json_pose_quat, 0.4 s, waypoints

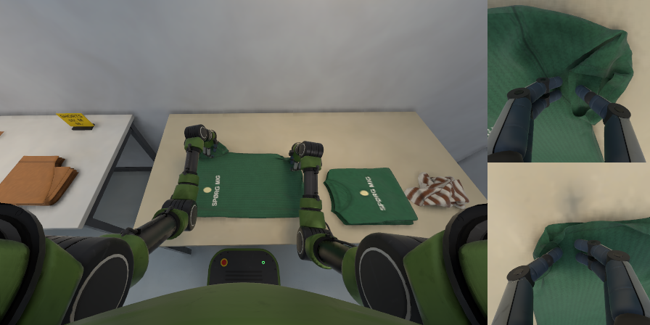R 585 -264 825, 0 0 -100, -99 -10 0, 18, tips 0 -18 145, 12 17 146, -12 17 146. L 668 176 824, -1 0 -100, 89 -46 -1, 19, tips 0 19 145, 12 -18 146, -12 -18 146. Base. Head 0 57. Camera 104 0 1606, 54 0 -84, 0 -100 0
{"right": {"position": [0.585, -0.264, 0.825], "rotation": [0.002, 0.743, -0.669, 0.000], "gripper": 0.018, "thumb": [0.000, -0.018, 0.145], "index": [0.012, 0.017, 0.146], "middle": [-0.012, 0.017, 0.146]}, "left": {"position": [0.668, 0.176, 0.824], "rotation": [0.002, -0.854, -0.521, 0.003], "gripper": 0.019, "thumb": [0.000, 0.019, 0.145], "index": [0.012, -0.018, 0.146], "middle": [-0.012, -0.018, 0.146]}, "base": [0.000, 0.000, 0.000], "head": [0.001, 1.002]}

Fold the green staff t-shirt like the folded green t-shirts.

{"right": {"position": [0.585, -0.264, 0.820], "rotation": [0.001, 0.747, -0.665, 0.000], "gripper": 0.019, "thumb": [0.000, -0.019, 0.145], "middle": [-0.012, 0.018, 0.146]}, "left": {"position": [0.668, 0.176, 0.820], "rotation": [0.001, -0.854, -0.521, 0.002], "gripper": 0.020}, "head": [-0.001, 1.003]}
